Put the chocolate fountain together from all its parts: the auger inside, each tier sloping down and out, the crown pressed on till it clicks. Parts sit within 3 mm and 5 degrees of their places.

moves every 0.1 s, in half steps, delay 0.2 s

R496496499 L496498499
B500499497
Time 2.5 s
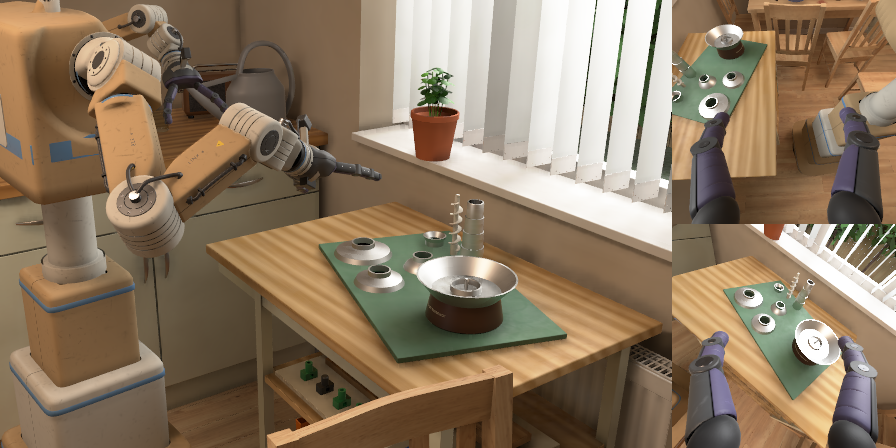C521 R502613587546550573589472463126t500426646i500574647e432599504 L422606688542561433416498446126t500575646i500426647e340574742

B501498490
R498498500 B502496481
B504493471
B505491462
B505489454
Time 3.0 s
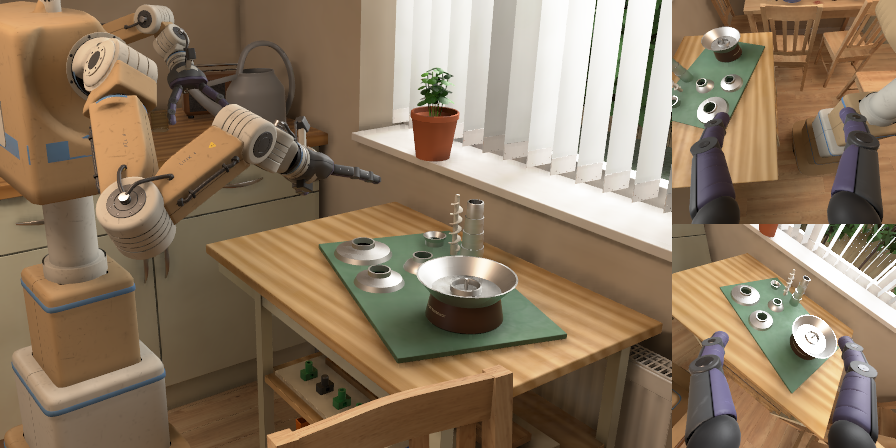C521 R502613579550550571587472459126t500426646i500574647e428599499 L427606684538561431413498450126t500575646i500426647e349574742

B506487446
B507485439
B507483433
B507482427
B508481422
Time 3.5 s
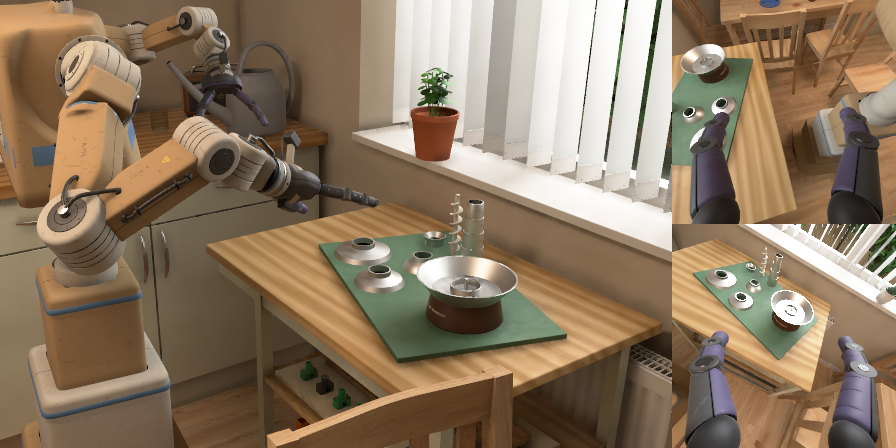C521 R499613548564550559576472442126t500426646i500574647e410599485 L448606665523561424405498470126t500575646i500426647e383574739

B509481420
B509480418
B508480417
B508480419
B509481421
